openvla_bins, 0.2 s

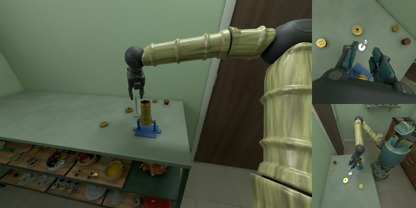R -116 -56 610, -14 57 81, 96 -13 26, 42. Base. Head -19 28. Camera 421, 0 -88 -47

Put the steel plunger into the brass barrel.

125 137 140 128 128 128 96 128 128 128 128 128
